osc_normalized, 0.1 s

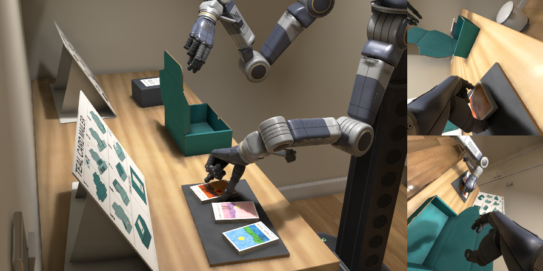R 538 -105 1086, 48 -8 -87, 15 99 -1, 47, tips 15 16 125, 24 77 126, 6 78 125, -10 40 66, -21 39 60. L 568 263 865, 49 7 -87, -15 99 0, 54, tips 15 -3 125, 15 -101 125, 6 -44 74, -10 -40 66, -21 -39 59. Base. Camera 937 1324 1544, -27 -86 -43, -96 28 3

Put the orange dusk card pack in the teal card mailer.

[0.000, 0.000, 0.000, 0.000, 0.000, 0.000, 0.02, 0.000, 0.000, 0.000, 0.000, 0.000, 0.000, 0.000, 0.000, 0.000, 0.000, 0.000, 0.000, 0.000, 0.000, 0.000, 0.000, 0.000, 0.000, 0.000, 0.000, 0.000, -0.06, 0.000, -0.008, 0.001, 0.000, 0.000, 0.000, 0.000, 0.000, 0.000, 0.000, 0.000, 0.000, 0.000, 0.000, 0.000, 0.000, 0.000, 0.000]
